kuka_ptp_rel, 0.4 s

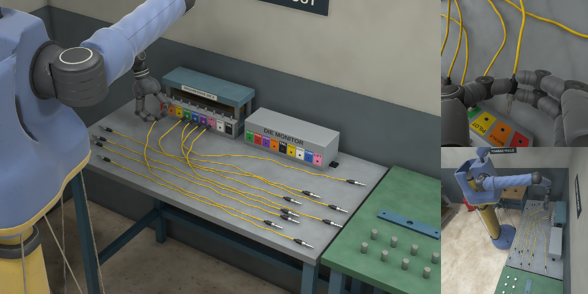R joints 95 3 -129 79 -74 13 67, 775 -47 54, -11 -35 -93, -15 93 -33, 4, tips 0 -16 159, 15 10 160, -15 11 160. Torso joints 843. Base. Camera -1208 -1220 1414, 76 35 -55, 41 -91 0

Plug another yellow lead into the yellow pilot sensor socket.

PTP_REL {A1 -2.44, A2 -1.29, A3 -1.97, A4 -9.56, A5 -2.56, A6 3.24, A7 3.44}
GRIP(0.0)
SET_thumb({thumb_x 0.0, thumb_y 2.1, thumb_z -1.1})
SET_index({index_x 0.0, index_y -1.1, index_z -0.4})
SET_middle({middle_x 0.0, middle_y -2.2, middle_z -0.7})
